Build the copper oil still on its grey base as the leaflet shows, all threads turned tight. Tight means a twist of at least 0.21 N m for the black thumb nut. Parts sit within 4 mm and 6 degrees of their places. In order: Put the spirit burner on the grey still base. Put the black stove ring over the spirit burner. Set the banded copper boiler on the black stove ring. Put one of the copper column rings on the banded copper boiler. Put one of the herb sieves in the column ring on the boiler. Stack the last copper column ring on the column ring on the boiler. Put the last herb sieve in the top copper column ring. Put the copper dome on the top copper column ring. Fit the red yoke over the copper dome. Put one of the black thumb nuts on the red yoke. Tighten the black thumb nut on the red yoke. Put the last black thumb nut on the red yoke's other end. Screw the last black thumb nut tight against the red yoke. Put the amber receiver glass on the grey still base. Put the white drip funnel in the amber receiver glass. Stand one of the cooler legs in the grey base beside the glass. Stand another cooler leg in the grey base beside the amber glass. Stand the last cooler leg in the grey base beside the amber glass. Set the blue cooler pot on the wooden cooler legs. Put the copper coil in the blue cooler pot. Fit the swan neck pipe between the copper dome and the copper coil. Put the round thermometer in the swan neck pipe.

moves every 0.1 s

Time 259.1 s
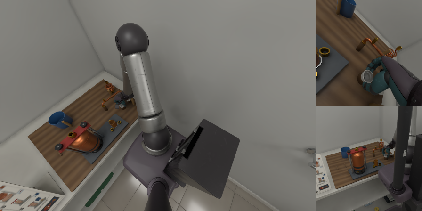C559 R429685359500600500411500545034t515521624i524571625m506571625r490540562l479539556e480550335

Rl501500498
Rr500500497l500500498
R501498500
R501488500r500501497l500500498
R503475497
R511463485
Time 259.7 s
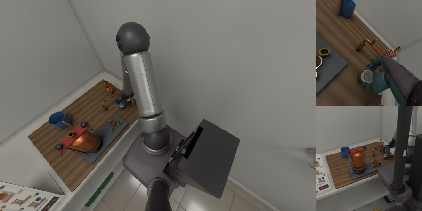C559 R429682359500600500411500546034t515521624i525570625m506570625r490541558l479540553e482548334

R521457470r500501498l500501499
R532460451
R535465436
R517470427i497488497r500502499l500501499
R492472426
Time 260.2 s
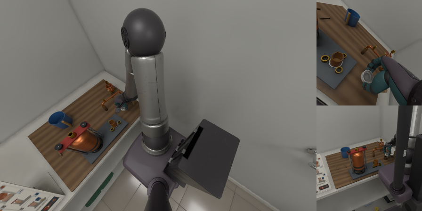C559 R438667342500600500411500546034t515521624i524570625m506570625r490542556l478541551e492534313

R465475436
R449478447e484490455
R449491461e476498479
R461508473e467505500
R477516484
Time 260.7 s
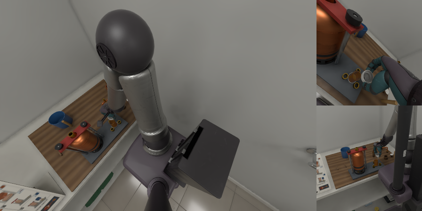C559 R423661322500600500411500545034t515521624i523570625m506570625r490543556l478541551e484530298

R490514493
hold
hold
R501500500
hold
hold
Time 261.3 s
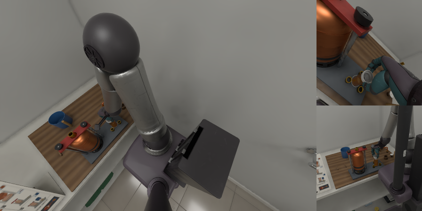C559 R420665320500600500411500545034t515521624i523570625m506570625r490543556l478541551e479532300

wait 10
R501501501499500501500
R501503501
R501506501
R501507500
R501508500
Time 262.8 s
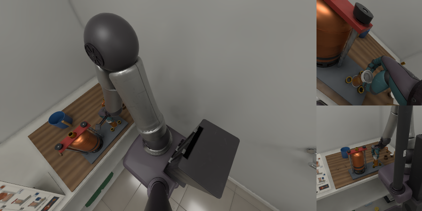C559 R420666320499600499411500545034t515521624i523570625m506570625r490543556l478541551e477533302

R501507500
R501508500
R501507500
R501508500
R501508500
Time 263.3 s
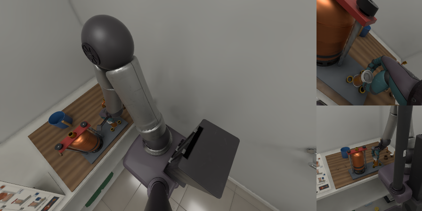C559 R420669320499600499411500546034t515521624i523570625m506570625r490543556l478541551e474534305

R501508500
R501507499
R501507499
R501507500
R501508500t501523494m500489497
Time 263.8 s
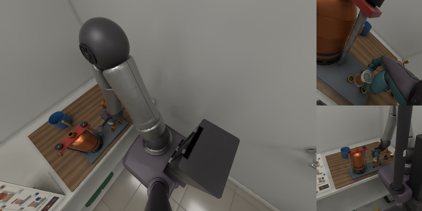C559 R420672320499600499411500545034t515521624i523570625m506570625r490543556l478541551e471536308

R501508500
R501507500
R501507500
hold
R501499500
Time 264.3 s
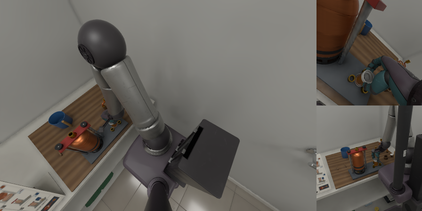C559 R420675320499600499411499545034t514521624i523570625m506570625r490543556l478541551e468538310

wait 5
Rt501514497i499493498m500493498
Rt500502500i500499500m500499500
Rt500498500i500502500m500502500
Rt500497500i500504500m500504500
Rt500493500i500508500m500508500r500499501l500499501
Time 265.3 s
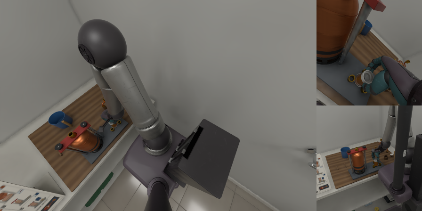C559 R420674320499600499411500545039t514518624i524573625m506573625r490543556l478541551e469538310

R501499500t501491500i500510500m500510500r500499502l501498503
Rt501495500i500507500m500507500r500498506l501498505
Rr500499504
Rr500497504
Rr500499505l500500502
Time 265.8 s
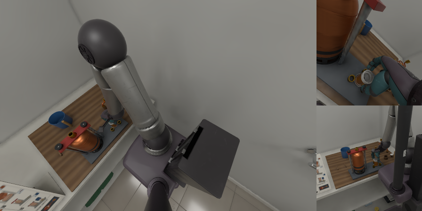C559 R420674320499600499411500545056t515511624i524582625m506582625r490541561l479539556e469538309

hold
Rl500500502
R501494500
R501483500l501500502
R501475500
